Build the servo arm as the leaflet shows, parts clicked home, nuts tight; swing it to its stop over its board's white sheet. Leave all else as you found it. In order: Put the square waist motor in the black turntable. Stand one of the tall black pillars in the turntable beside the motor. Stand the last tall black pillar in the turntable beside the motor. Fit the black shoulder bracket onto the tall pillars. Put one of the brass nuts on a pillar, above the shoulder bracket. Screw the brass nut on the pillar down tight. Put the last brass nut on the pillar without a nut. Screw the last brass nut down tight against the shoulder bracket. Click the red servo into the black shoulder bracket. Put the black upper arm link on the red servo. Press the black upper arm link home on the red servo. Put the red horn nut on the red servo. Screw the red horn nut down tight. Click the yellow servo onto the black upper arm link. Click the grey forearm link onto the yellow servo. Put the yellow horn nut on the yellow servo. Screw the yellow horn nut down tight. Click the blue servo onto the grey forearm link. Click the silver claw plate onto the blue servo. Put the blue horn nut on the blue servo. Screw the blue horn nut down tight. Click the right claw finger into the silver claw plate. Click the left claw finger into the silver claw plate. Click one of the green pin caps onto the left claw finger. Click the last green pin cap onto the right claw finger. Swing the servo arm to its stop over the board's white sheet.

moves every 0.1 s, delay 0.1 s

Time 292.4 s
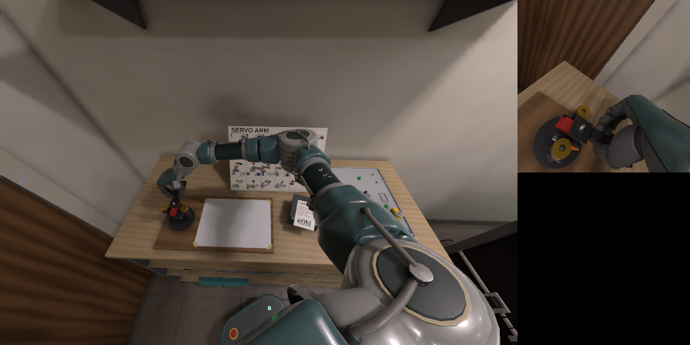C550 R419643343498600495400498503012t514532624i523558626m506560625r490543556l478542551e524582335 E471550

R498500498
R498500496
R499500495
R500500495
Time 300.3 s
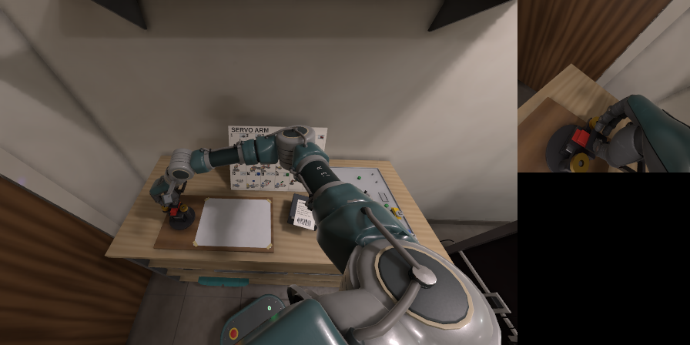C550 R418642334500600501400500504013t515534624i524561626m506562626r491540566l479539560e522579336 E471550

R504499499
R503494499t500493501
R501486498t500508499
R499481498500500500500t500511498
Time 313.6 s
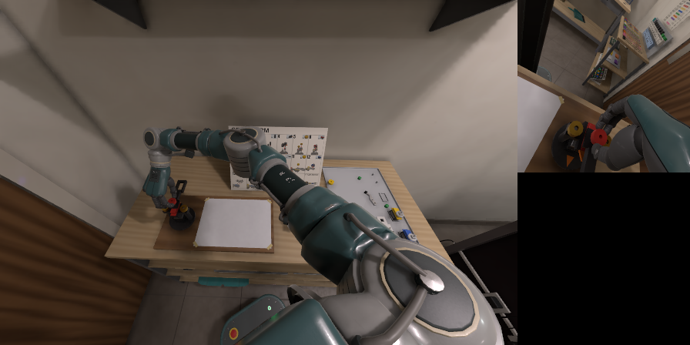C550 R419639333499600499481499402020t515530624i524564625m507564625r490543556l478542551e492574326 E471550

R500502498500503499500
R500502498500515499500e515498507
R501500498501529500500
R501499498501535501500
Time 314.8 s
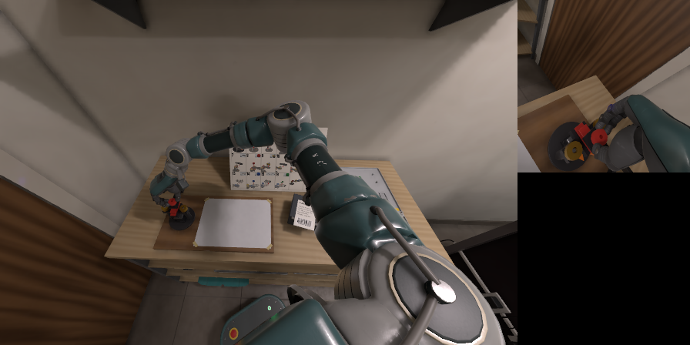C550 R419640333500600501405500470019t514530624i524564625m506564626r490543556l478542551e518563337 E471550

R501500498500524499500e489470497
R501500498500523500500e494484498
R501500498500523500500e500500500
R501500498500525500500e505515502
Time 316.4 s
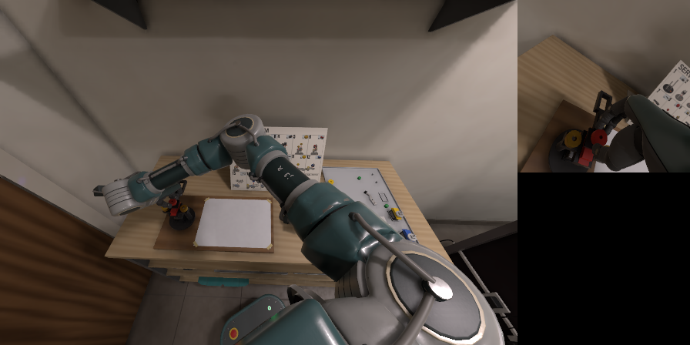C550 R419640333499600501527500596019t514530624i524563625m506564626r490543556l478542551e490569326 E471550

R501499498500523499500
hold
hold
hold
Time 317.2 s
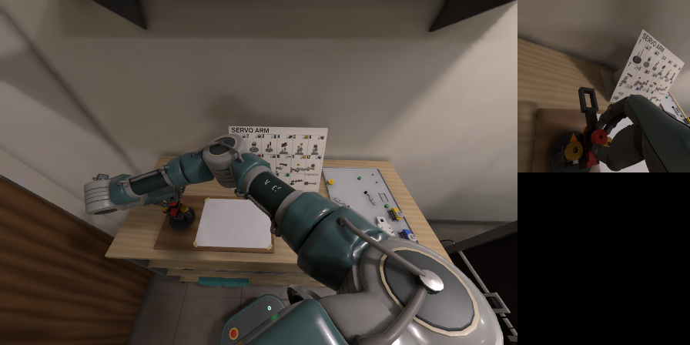C550 R419640333503600506560493580020t514530624i524564625m506565626r490543556l478542551e482576319 E471550

R501498499500466500500t500497500i500501500
R502498499500453500500t500497500i500502500m500502500e538492526
R503499498500447500500t500497500i500503500m500504500
R502500499500446500500r500499501l500499501
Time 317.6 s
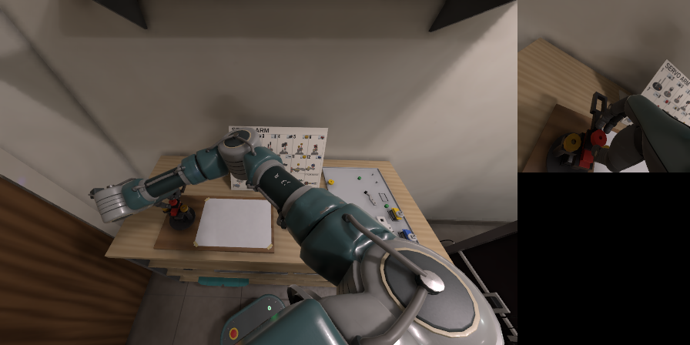C550 R419639333502600508516492598025t514527624i524566626m506567626r490543556l478542551e492574326 E471550

R502500499500446500500m500502499r500499502l500498504
R502500499499447500500t501499500m500500499r500498506l500499503e546484517
R501500500499447500500m500499499r500499504l501499506
R501500500499448500500r500497504l501499504e534480509
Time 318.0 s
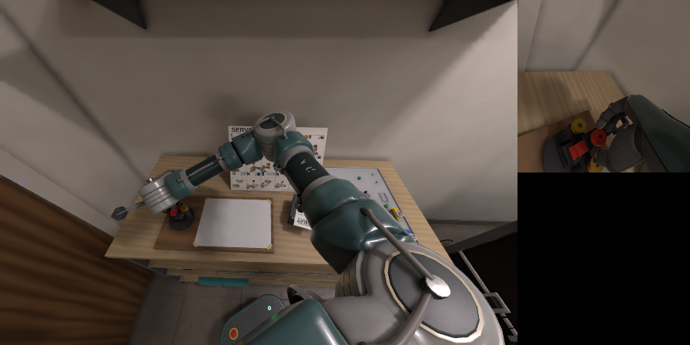C550 R419639333496600507439492579030t514525624i524569626m506570626r490542558l478540554e512568335 E471550

R501500499499455501500r500498504l501499504
R500499500499463501500l500500502e504470502
R500499501499471501500l500500502
R499498502499478501500m500499500r500501501l500500501
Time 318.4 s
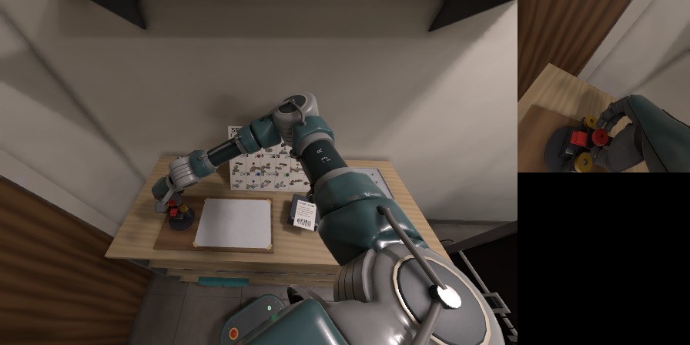C550 R419640333494600503403493522030t515525624i524569626m506570625r490539564l479539559e520559337 E471550

R499499502500482500500r500501501e500503500
R498498501501483500500r500501501e511530503
R501501498500479500500r500501501e514546502
R499499499500475500500e509549498
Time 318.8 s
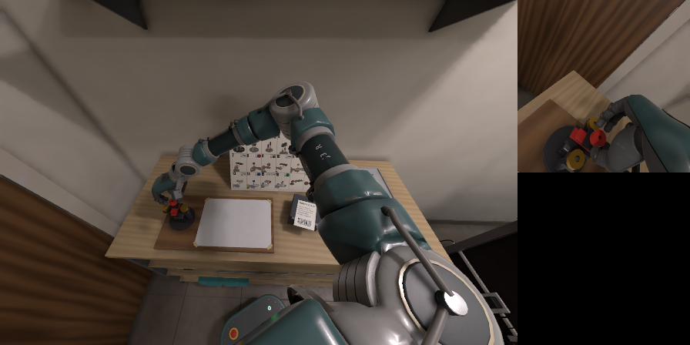C550 R419638334493600500401493488030t515525624i524569626m506569625r490540565l479539560e521561338 E471550

R499500498500470499500r500500501e496547494
R498501498501462498500
R498501498502454497500
R498500498504448497500
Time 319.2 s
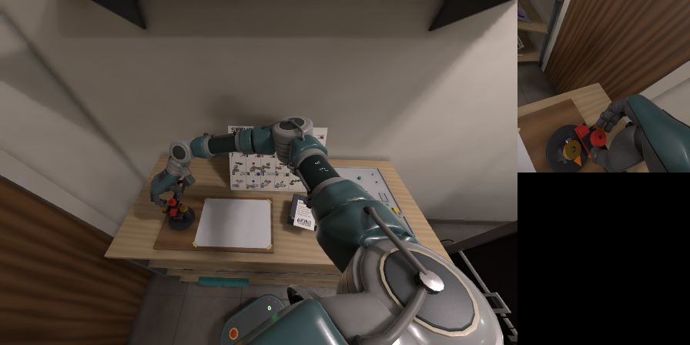C550 R419639333496600497419495441030t515525624i524569626m506569625r490540566l479539560e513577334 E471550

R498500497504456497500
R499499497502477498500
hold
hold
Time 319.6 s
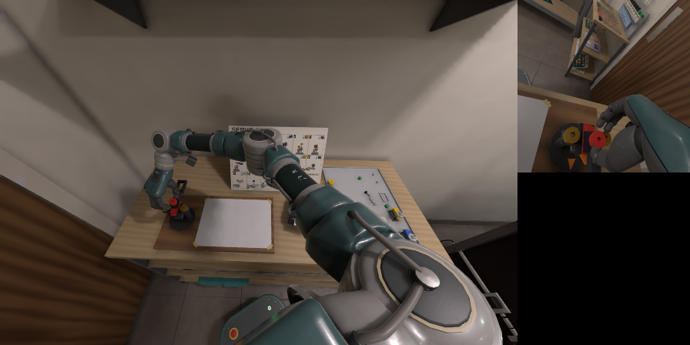C550 R419639333499600499457499410031t515524624i524569626m506569625r490540566l479539560e502578330 E471550

hold
hold
hold
R499500499
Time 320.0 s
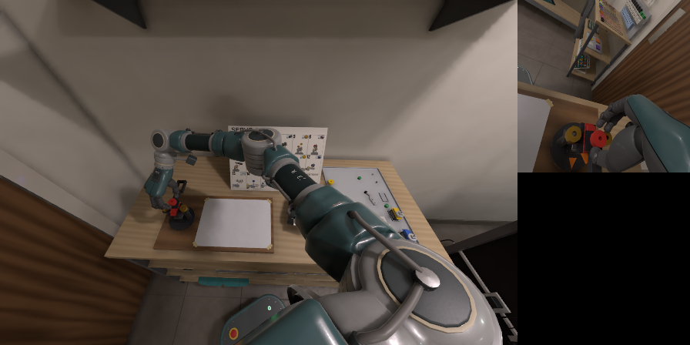C550 R419639333500600499457499410030t515524624i524569626m506569625r490540566l479539560e501577329 E471550

hold
hold
Rt500502500i500497500m500498500
Rt500508500i500494500m500492500
Rt500510500i500494500m500495500
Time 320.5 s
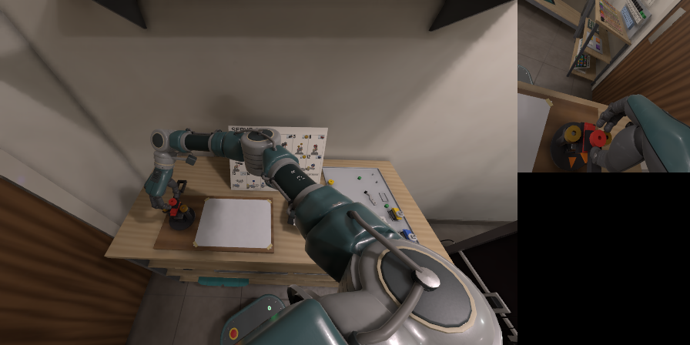C550 R419639333500600499457499410030t515524624i524569626m506569625r490540566l479539560e501577329 E471550

Rt500505500i500494500m500495500
Rt500502499i500498499m500499499
Rt501507498i499495499m500497499r500500499l500500499
Rt501513496i499494498m500495498r500500497l501500497
Rt502516496i498493498m500494498
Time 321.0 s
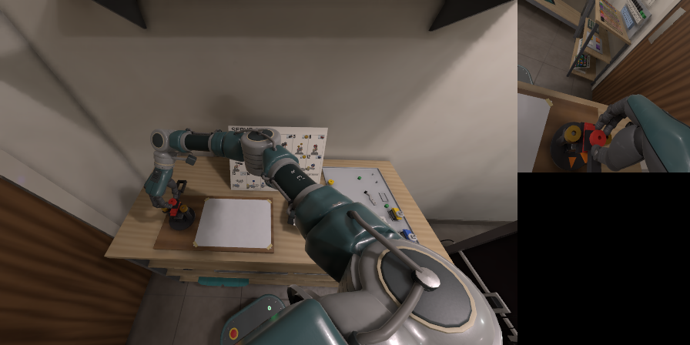C550 R419639333500600499457499410021t515528625i524563626m506563625r490540566l479539559e501577329 E471550

R500500498500502500500r500500497
R500500499499518501500i499492498m500494498r500500497l501500497e519500507
R501501499498537502500t502515496
R502501499497543504500r500500497
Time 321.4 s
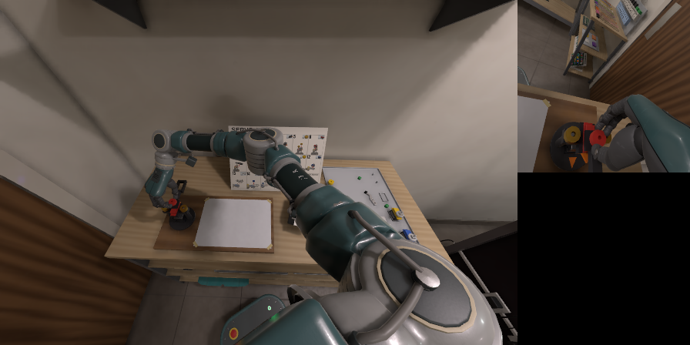C550 R419640333499600499447499415019t515529625i524563626m506562625r490540562l479539556e505577331 E471550

R502501499497542505500r500500497l500500498e541496511
R501502499498538503500
R501502498499534501500
R501502498500530500500r499501498l500501498
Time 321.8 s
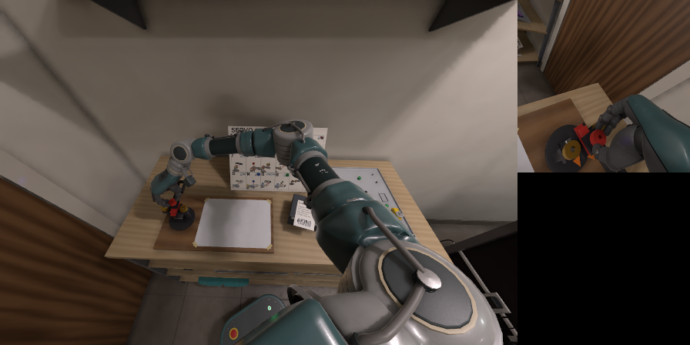C550 R419640334493600498408493462018t514530624i525563626m507563625r491540559l479539553e521575336 E471550

R501502497500527500500e504484503
R500502496500527500500e506505500
R500502497500528500500e507519498
R500502497500531500500t505514496i498492497r500502499l500501499
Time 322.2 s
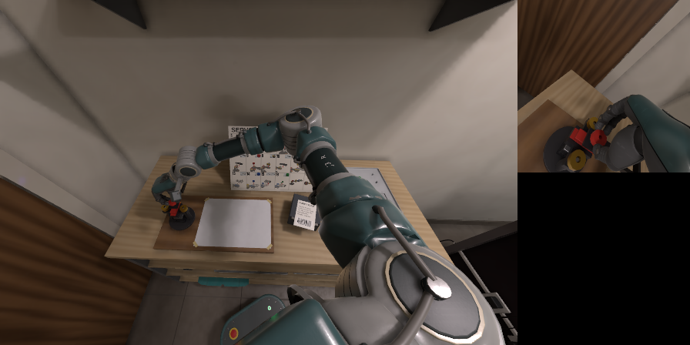C550 R419640334493600501400493504018t513530624i524563626m507563625r490540557l479540552e525569337 E471550

R499501497501536500500
R498501497501541500500
R498501497501545500500e474523490
R497501497501549499500
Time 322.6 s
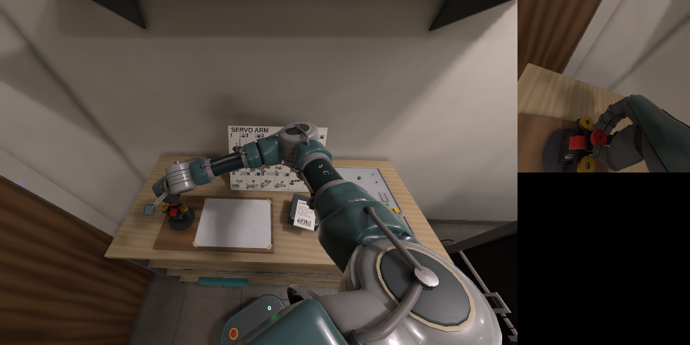C550 R419640334493600504416492554019t513530624i524563626m506563625r490542556l478541551e523579335 E471550

R497500498501552499500t506513496i498491497m499492497r500501499l500501500e454518483
R497500498501553499500e450511481
R497500498501553500500e448509477
R497500498501554500500
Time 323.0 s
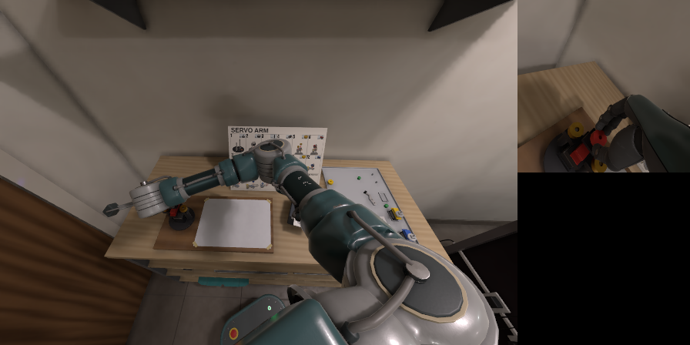C550 R419640334498600508476492597019t514529624i523563625m506562625r490543556l478542551e505586329 E471550

R497500498500554499500e450505469
R497501498500553498500e450487472
R498501498500553498500e451472474
R498499499500540499500e464473480
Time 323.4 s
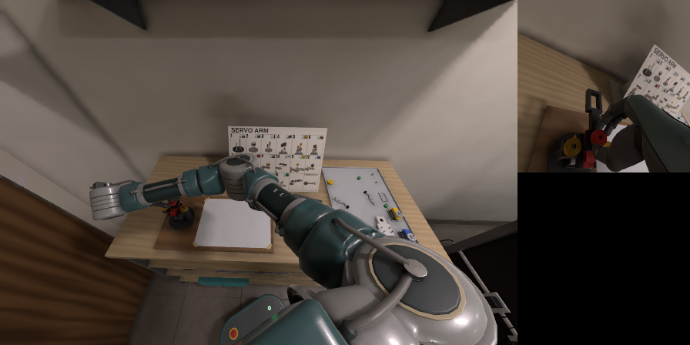C550 R419640333504600507552492585018t514530624i523564625m505563625r490543556l478542551e485587317 E471550

R499499499500519500500
hold
hold
Rt503512497
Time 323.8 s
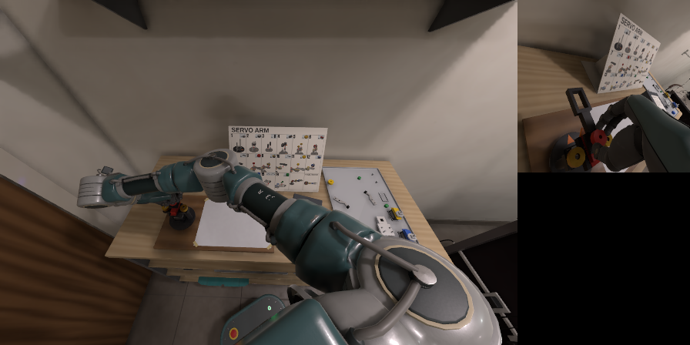C550 R419640333506600505579492561019t515530624i523564626m505563625r490543556l478542551e477580313 E471550

R499499498500499499500t502506499i500495499m500497499
R499498498500497499500t500499500i500501500m500500501
R499498498500490499500m500501500
R499498498500481499500t500498500i499501500m500502500
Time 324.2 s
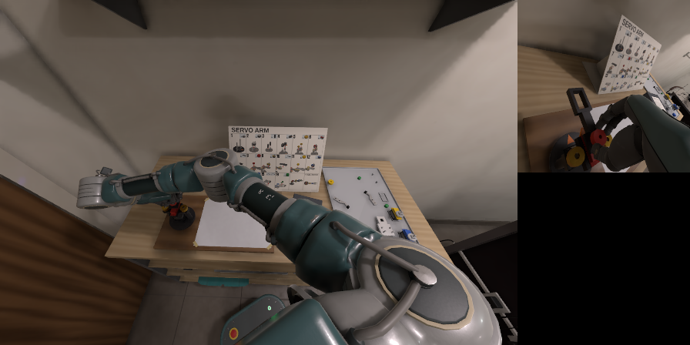C550 R419640333506600506575492566022t515529624i524566626m505565626r490543556l478542551e478580314 E471550

R500497499500467499500t500498500i500501500m500502499e522489521
R501497499500455500500t500496500i500503499m500503499
R502499498500450500500t500498500
R503500498499449499500m500502500r500500501e541494526
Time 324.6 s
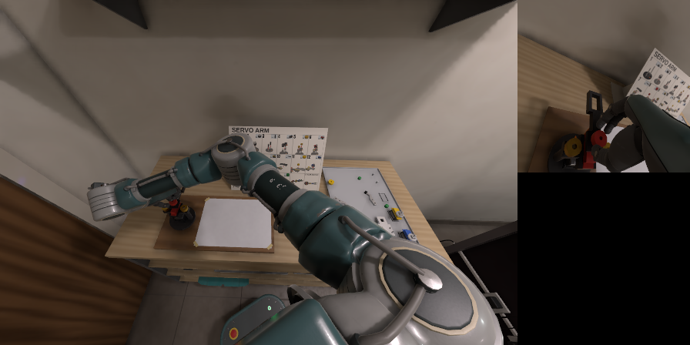C550 R419639333502600508533491594026t515527624i523568625m505567625r490543556l478542551e486576322 E471550

R502499499500449499500t500499500i500501500r500499502l500499501
R502499499500449500500m501501500r500498506l501498505
R502500499500449500500r500499504l500498504e546485519
R502500499499450500500r500497504l501498506
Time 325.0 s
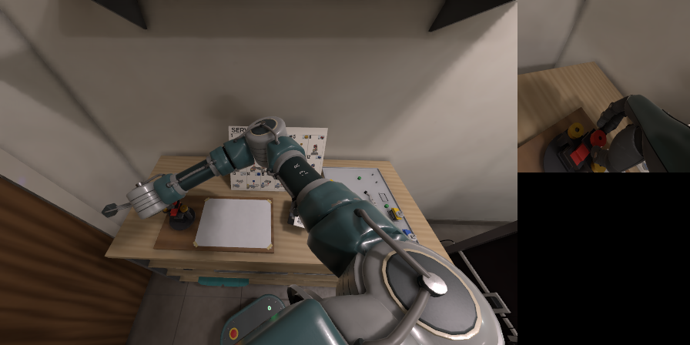C550 R419639333497600508457491590029t515526624i523570625m506569625r490541559l478540553e505572332 E471550

R501500500499451500500t500499500r500498504e538483511
R501500500499452500500l501499504
R500499501500459500500
R500499501500466501500r500500502e501472502
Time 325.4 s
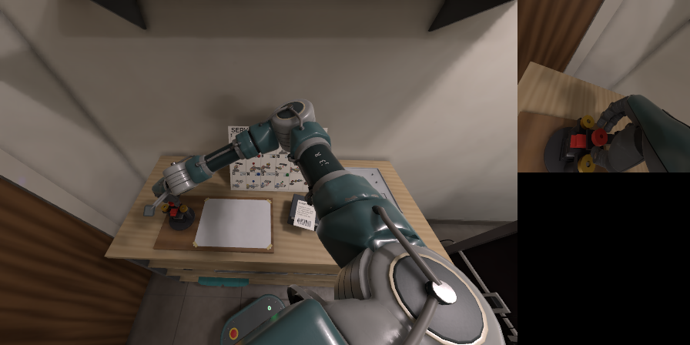C550 R419640333494600504408493539030t515525624i523570625m506569625r490539564l479539558e520564337 E471550

R499499501499472501500r500501501
R499498502499479500500r500501501e488475497
R498498502500483500500r500501501
R499499500501483500500t500500501e509524503
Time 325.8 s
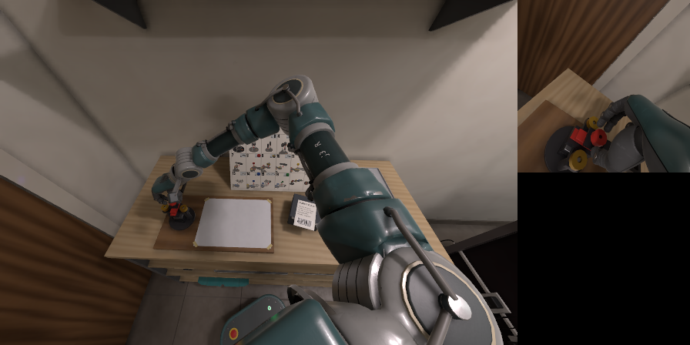C550 R419639334493600501400493501030t515525624i523570625m506569625r490540565l479539559e518552337 E471550

R499499499500479501500e516547502
R501502499500475500500
R500502499500470499500
R498501498501463498500
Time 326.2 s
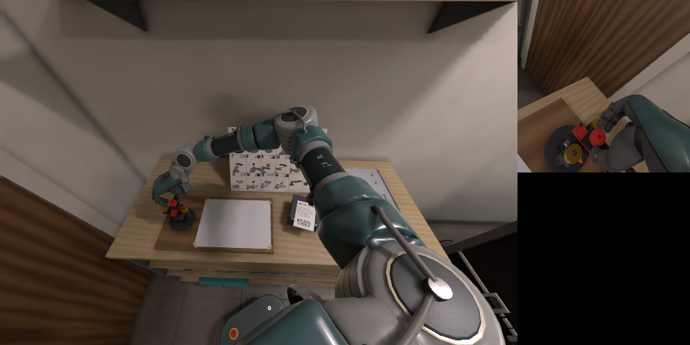C550 R419641334493600498406493468030t514525625i523570625m506569625r490540566l479539559e521567337 E471550

R497500498502457497500
R498500498504452496500
R498500498504456497500
R499499498503474498500
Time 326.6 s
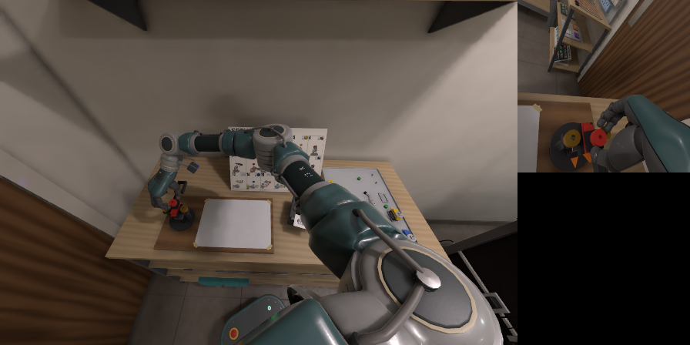C550 R419641333499600498445498417030t514525625i523570625m506569625r490540566l479539559e508577332 E471550

hold
hold
hold
hold
